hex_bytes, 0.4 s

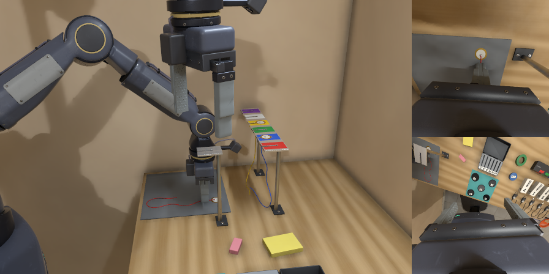R -14 158 448, 0 100 0, 50 0 -86, 110. L -23 516 782, 0 100 0, 6 0 -100, 0. Base. Camera 1331, -2 39 92, 100 4 0

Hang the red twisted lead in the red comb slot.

8078018038008008000008227B85B8800800800FFF800800800
